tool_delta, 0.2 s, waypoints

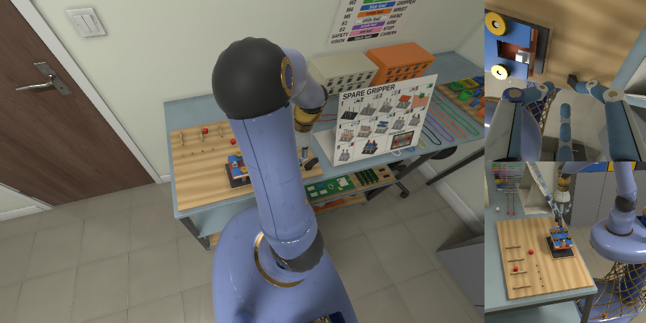R 178 594 414, -1 100 0, 100 1 1, 40, tips 0 -28 146, 24 14 146, -24 14 146. Base. Head -15 57. Camera 728, 0 84 54, 100 0 0

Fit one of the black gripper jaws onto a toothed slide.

R494521505500500478499i500500500m500500500 B500500500
